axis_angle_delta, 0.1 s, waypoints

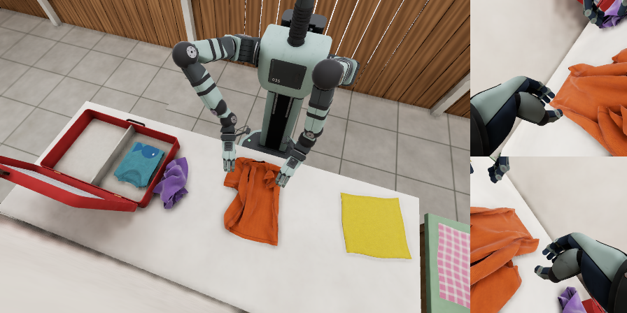R 504 -108 131, 32 13 -94, 89 30 34, 24, tips 12 21 104, 18 57 105, 3 57 105, -11 58 102. L 493 105 129, 35 -9 -93, -90 25 -36, 25, tips 13 -21 104, 18 -58 105, 3 -58 105, -11 -58 102. Base. Camera 945 70 1082, -45 -17 -87, -34 94 0

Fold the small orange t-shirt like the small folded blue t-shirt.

right position: 2.7 -1.9 1.0; rotation: -0.36 0.80 0.48 9.3; gripper: 2.5; thumb: 0.0 0.0 0.0; index: 0.0 0.0 0.0; middle: 0.0 0.0 0.0; ring: 0.0 0.1 0.0
left position: 2.4 3.0 1.1; rotation: 0.23 0.85 -0.48 9.8; gripper: 2.5; thumb: 0.0 0.0 0.0; index: 0.0 0.0 0.0; middle: 0.0 -0.1 0.1
base: 0.0 0.0 0.0
